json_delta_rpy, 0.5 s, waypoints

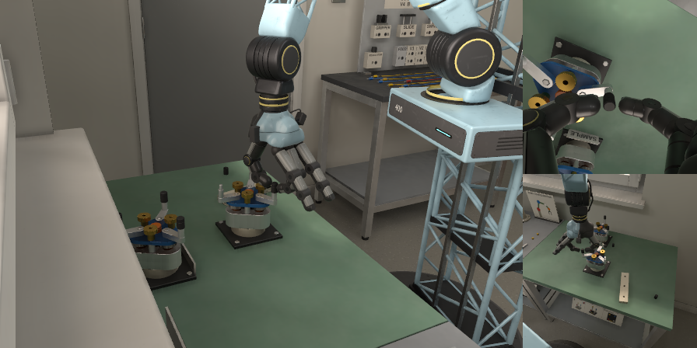R 552 129 132, -3 3 -100, -54 84 4, 21, tips 0 -23 157, 30 122 159, 0 21 160, -30 121 160. Base. Camera 792 1020 562, -21 -89 -40, -98 22 2

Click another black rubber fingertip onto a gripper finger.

{"arm": {"position": {"x": 3.6, "y": -29.7, "z": 32.0}, "rotation": {"roll": 0.0, "pitch": -0.1, "yaw": -4.7}, "thumb": {"thumb_x": 0.0, "thumb_y": 0.2, "thumb_z": 0.1}, "index": {"index_x": 0.0, "index_y": 2.0, "index_z": -2.2}, "middle": {"middle_x": 0.0, "middle_y": -0.2, "middle_z": 0.2}, "ring": {"ring_x": 0.0, "ring_y": 3.7, "ring_z": -2.9}}}
